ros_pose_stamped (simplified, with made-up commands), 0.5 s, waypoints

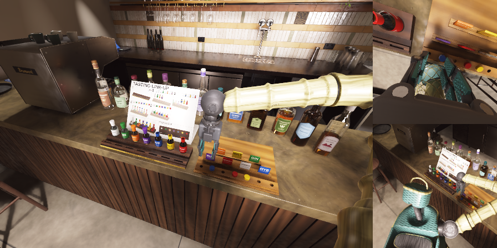R 571 -241 126, 0 0 -100, -57 -82 0, 40. Base. Head -16 36. Camera 134 -25 617, 78 -22 -59, -27 -96 0
pose: {position: {x: 0.5713, y: -0.2412, z: 0.1256}, orientation: {x: -0.955, y: 0.297, z: 0.000, w: 0.002}}
gripper: {position: 0.0395}
base: {forward: 0.0000, left: 0.0000, turn_left: 0.000}
head: {pan: -0.274, tilt: 0.631}

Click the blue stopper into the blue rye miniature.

pose: {position: {x: 0.5510, y: -0.2614, z: 0.0736}, orientation: {x: -0.955, y: 0.297, z: 0.002, w: -0.003}}
